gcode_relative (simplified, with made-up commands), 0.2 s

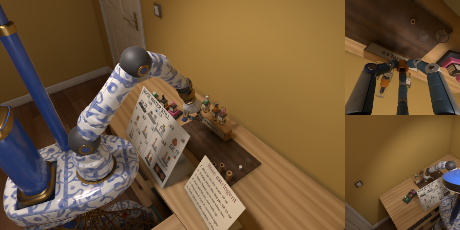R 569 180 143, 34 12 -93, -27 96 3, 21, tips 0 -18 146, 16 9 146, -16 9 146. Base. Camera 217 -645 978, 19 71 -68, 96 -29 -4

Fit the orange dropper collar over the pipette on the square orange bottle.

G91 G1 X-19.0 Y45.0 Z11.2 A-3.5 B-0.8 C14.1 S6.0
